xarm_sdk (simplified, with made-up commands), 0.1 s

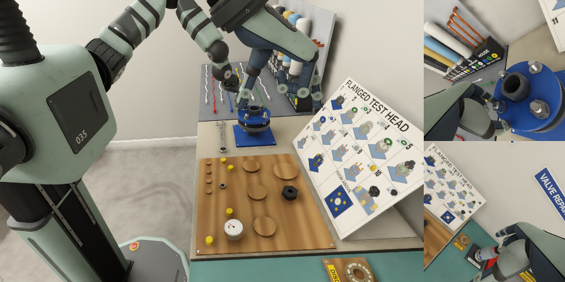R 508 -104 427, -1 0 -100, 100 0 -1, 61, tips 13 -11 103, 13 89 104, 5 37 62, -9 34 56. L 452 456 120, 1 0 -100, -60 -80 -1, 21, tips 12 -18 104, 11 -67 106, 6 -37 62, -8 -33 55. Base. Camera 463 -390 573, -14 79 -59, 99 12 -6
right.set_servo_cartesian([507.8, -104.0, 427.2, -179.6, 0.2, 90.3])
right.set_gripper_position(640)
right.move_thumb(12.7, -10.6, 103.2)
right.move_index(12.7, 88.9, 103.7)
right.move_middle(5.1, 36.6, 62.3)
right.move_ring(-8.6, 33.9, 55.6)
left.set_servo_cartesian([452.0, 456.1, 119.5, -179.6, -0.1, -36.7])
left.set_gripper_position(221)
left.move_thumb(12.2, -18.2, 104.4)
left.move_index(11.0, -66.6, 105.8)
left.move_middle(5.6, -36.9, 62.0)
left.move_ring(-8.1, -33.5, 55.3)
base.move(0.0, 0.0, 0.0)

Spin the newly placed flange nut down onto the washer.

right.set_servo_cartesian([509.0, -104.4, 426.7, -179.6, 0.2, 90.3])
right.set_gripper_position(639)
right.move_thumb(12.7, -10.6, 103.3)
right.move_index(12.8, 88.0, 104.2)
right.move_middle(5.0, 36.7, 62.3)
right.move_ring(-8.3, 33.6, 55.9)
left.set_servo_cartesian([472.2, 455.8, 119.3, -179.9, -0.3, -37.0])
left.set_gripper_position(190)
left.move_thumb(12.4, -18.0, 104.4)
left.move_index(12.4, -60.4, 105.4)
left.move_middle(5.5, -36.9, 62.1)
left.move_ring(-8.1, -33.5, 55.4)
base.move(0.0, 0.0, -0.1)
